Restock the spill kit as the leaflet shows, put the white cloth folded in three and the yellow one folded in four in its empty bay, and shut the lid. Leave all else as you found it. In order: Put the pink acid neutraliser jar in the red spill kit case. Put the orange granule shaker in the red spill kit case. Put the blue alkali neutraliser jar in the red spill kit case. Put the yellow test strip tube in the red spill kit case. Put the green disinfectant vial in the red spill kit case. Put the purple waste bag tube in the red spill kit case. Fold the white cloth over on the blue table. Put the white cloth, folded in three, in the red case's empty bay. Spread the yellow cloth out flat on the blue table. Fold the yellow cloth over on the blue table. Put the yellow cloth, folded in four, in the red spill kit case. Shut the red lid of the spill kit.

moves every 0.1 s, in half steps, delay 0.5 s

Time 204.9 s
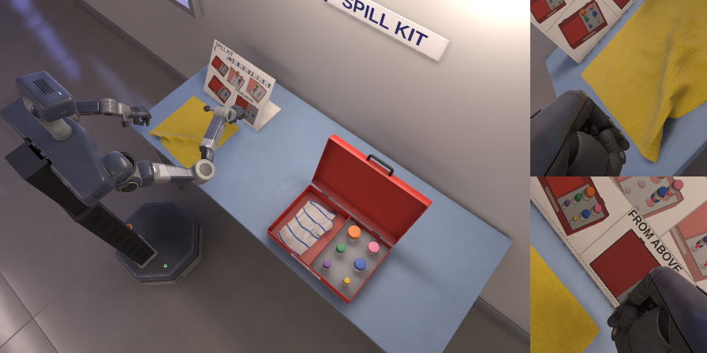C562 R443877525501600500537500593000t521544580i518547624m506544575r490540567l478539560e417826424 L328877523500600499416499446000t521456580i517452624m506457574r490460566l478462559e227828512

Lt495542540i501454500m498458546r498472551l499490539
Lt496551523i504461496m499446537r498443548l495457546
R499498498 Lt498534506m500457516r499443527l493435526
Lt499518498i503490497m500479502r499461504l496447503
Lm500488499r500484498l500478495
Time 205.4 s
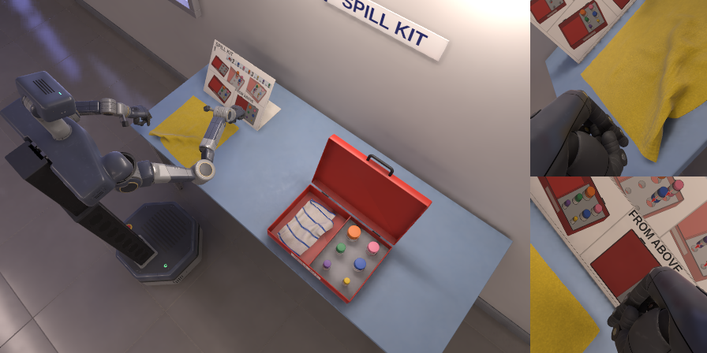C562 R443877525501600500537500593000t521544580i518547624m506544575r490540567l478539560e417826424 L328877523500600499416499446000t520459600i516435628m505456590r489462575l478463563e227828512

Lt499505499m500492500r500492498l501494497
Rt500501502i499503501 Ll500497499
Rt499500513i499514503m500500509r500499503 Lt500501500r500498500
Rt497485536i500535504m499507529r499499521l500498512
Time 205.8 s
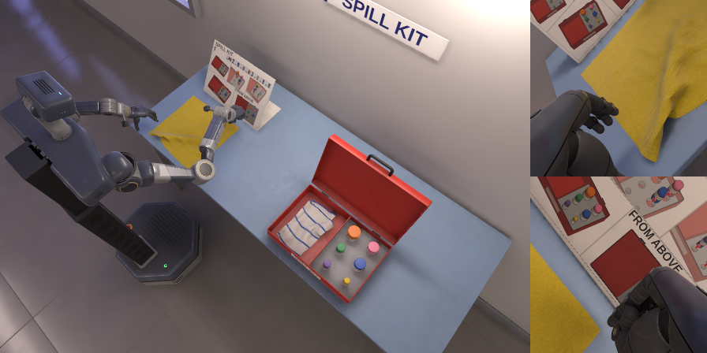C562 R443877525501600500537500593000t521544580i518547624m506544575r490540567l478539560e417826424 L328877523500600499416499446091t516506624i520397625m504403626r488405624l472412608e227828512

Rt495457541i501546501m498535546r498523548l499508536 Ll500498499
Rt496447527i504544497m498554538r497558550l495540547
Rt497459507m499547519r499559530l493561530
Rt499482498i503513496m500525503r500538506l496554505
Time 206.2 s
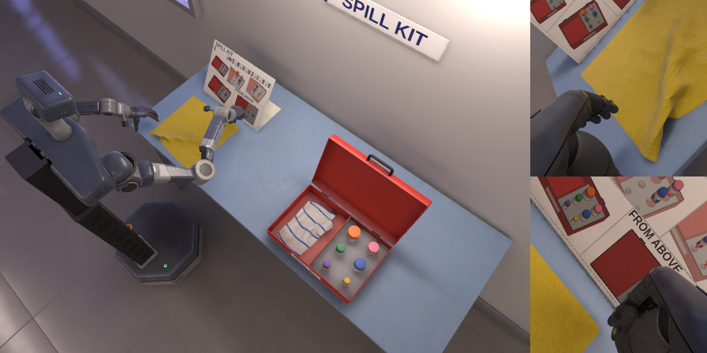C562 R443877525501600500537500593000t521544582i517549625m506544575r490540567l478539560e417826424 L328877523500600499416499446096t515512623i521395624m504394626r488394621l472398603e227828512

Rt500494498m500514499r500515498
Rm500509500r500509499l500511495
R490498491500502500500t500509501i500496500m500492500r500496499l500494503 L509500505501498498500t500495501i500510501m500506499r500506500l500504502
R463498469500508500500t500517501i500490500r500489500l500491504 L536498527501496498500t500489501i500517501m500512499r500512500l500509505
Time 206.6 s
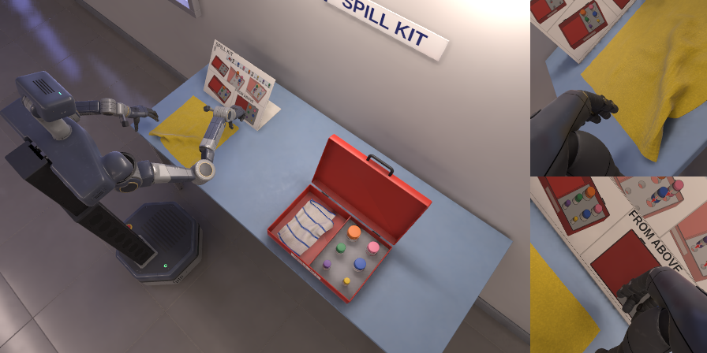C562 R443877525501600500537500593077t516499626i519598626m504585625r488577622l476561607e417826424 L328877523500600499416499446096t515512623i521395624m504394626r488393622l472395602e227828512

R442498448500512500500t500516501m500489500l500490504 L560496546502494501500t500488501i500515501m500512500r500512500
R433496442499514502500t500511500i500494498m500489500r500488500l500491502e493534446 L568496553502492501500t500487500i500511500m500513500r500511500l500506503e578520555
R432496441499516502500i500492499m500495500r500496500e487532451 L568494553500492500500t500489500m500511500r500511500l500510503
R432496441500514500500i500496500m500495500r500496500e482532455 L568494555501492498500t500494500i500504500m500502500
